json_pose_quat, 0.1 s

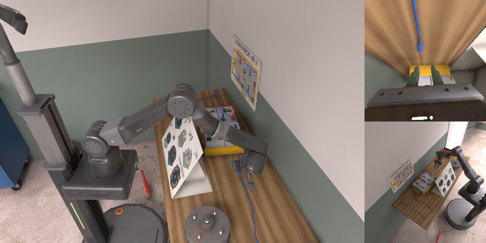R 675 40 80, -15 66 -73, -97 -24 -1, 30. Base. Camera 525 -834 1013, -9 79 -61, 100 7 -6
{"arm": {"position": [0.675, 0.040, 0.080], "rotation": [0.231, -0.733, 0.573, 0.285], "gripper": 0.030}, "base": [0.000, 0.000, 0.000]}

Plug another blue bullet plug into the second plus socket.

{"arm": {"position": [0.685, 0.036, 0.061], "rotation": [0.252, -0.692, 0.615, 0.283]}}
